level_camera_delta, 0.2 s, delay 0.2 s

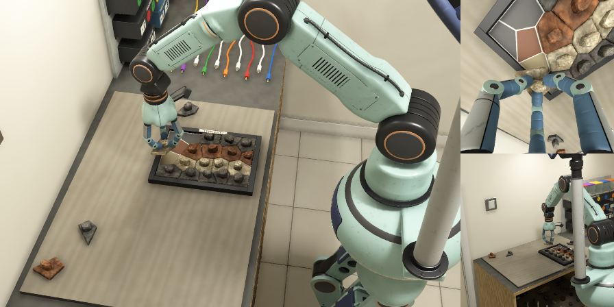R -164 1055 1023, 6 100 -2, 17 -3 -98, 19, tips 0 -16 146, 15 9 146, -16 9 146. Base. Camera 1145, 1 73 68, 100 -1 0

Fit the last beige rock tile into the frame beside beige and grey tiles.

R511513500498477499485t500512494i486494493m517489490 B500500500
